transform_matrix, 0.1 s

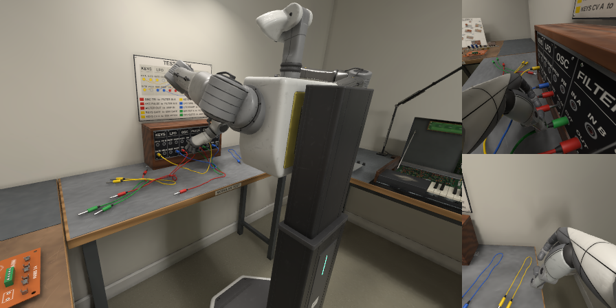R 502 -481 334, 12 23 -97, 88 -47 0, 5, tips 17 35 122, 18 67 124, 7 46 80, -11 43 71. L 620 13 81, 52 -1 -86, 3 -100 3, 0, tips 18 -39 122, 19 -61 123, 7 -48 68, -11 -47 60. Base. Camera -348 585 451, 71 -63 -32, -65 -76 6
right matrix: 0.459 0.880 0.122 0.502 0.850 -0.475 0.230 -0.481 0.260 -0.002 -0.966 0.334; gripper: 0.005; thumb: 0.017 0.035 0.122; index: 0.018 0.067 0.124; middle: 0.007 0.046 0.080; ring: -0.011 0.043 0.071
left matrix: 0.855 0.030 0.518 0.620 0.042 -0.999 -0.011 0.013 0.517 0.031 -0.855 0.081; gripper: 0.000; thumb: 0.018 -0.039 0.122; index: 0.019 -0.061 0.123; middle: 0.007 -0.048 0.068; ring: -0.011 -0.047 0.060
base: 0.000 0.000 0.000

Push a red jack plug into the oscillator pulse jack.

right matrix: 0.459 0.880 0.122 0.502 0.850 -0.475 0.229 -0.481 0.259 -0.001 -0.966 0.334; gripper: 0.006; index: 0.018 0.066 0.124; middle: 0.007 0.047 0.080; ring: -0.010 0.044 0.070
left matrix: 0.855 0.032 0.518 0.630 0.044 -0.999 -0.010 0.014 0.518 0.031 -0.855 0.081; thumb: 0.022 -0.073 0.103; index: 0.026 -0.030 0.100; middle: 0.007 -0.048 0.067
